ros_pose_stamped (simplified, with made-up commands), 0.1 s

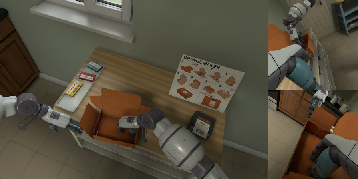R 592 -38 843, 0 0 -100, 6 100 0, 20, tips 21 38 153, 30 78 154, 6 78 155. L 472 257 881, 3 -9 -100, -25 96 -9, 119, tips 28 9 153, 30 -130 153, 6 -133 154. Base. Camera 224 -156 1823, 55 15 -82, 34 -94 6
right_pose: {position: {x: 0.5919, y: -0.0382, z: 0.8432}, orientation: {x: -0.029, y: -1.000, z: 0.002, w: 0.002}}
right_gripper: {position: 0.0197}
right_thumb: {thumb_x: 0.0212, thumb_y: 0.0382, thumb_z: 0.1532}
right_index: {index_x: 0.0298, index_y: 0.0783, index_z: 0.1544}
right_middle: {middle_x: 0.0062, middle_y: 0.0783, middle_z: 0.1546}
left_pose: {position: {x: 0.4722, y: 0.2569, z: 0.8812}, orientation: {x: -0.124, y: 0.991, z: -0.045, w: 0.009}}
left_gripper: {position: 0.1190}
left_thumb: {thumb_x: 0.0282, thumb_y: 0.0086, thumb_z: 0.1535}
left_index: {index_x: 0.0299, index_y: -0.1302, index_z: 0.1534}
left_middle: {middle_x: 0.0057, middle_y: -0.1333, middle_z: 0.1544}
base: {forward: 0.0000, left: 0.0000, turn_left: 0.000}

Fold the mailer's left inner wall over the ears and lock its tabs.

right_pose: {position: {x: 0.5913, y: -0.0387, z: 0.8322}, orientation: {x: -0.028, y: -1.000, z: -0.002, w: 0.002}}
right_thumb: {thumb_x: 0.0207, thumb_y: 0.0388, thumb_z: 0.1532}
right_index: {index_x: 0.0302, index_y: 0.0791, index_z: 0.1555}
right_middle: {middle_x: 0.0062, middle_y: 0.0781, middle_z: 0.1546}
left_pose: {position: {x: 0.4752, y: 0.2556, z: 0.8823}, orientation: {x: -0.125, y: 0.991, z: -0.054, w: 0.008}}
left_gripper: {position: 0.1177}
left_thumb: {thumb_x: 0.0212, thumb_y: 0.0076, thumb_z: 0.1535}
left_index: {index_x: 0.0299, index_y: -0.1242, index_z: 0.1544}
left_middle: {middle_x: 0.0057, middle_y: -0.1273, middle_z: 0.1544}
base: {forward: -0.0001, left: 0.0001, turn_left: 0.001}
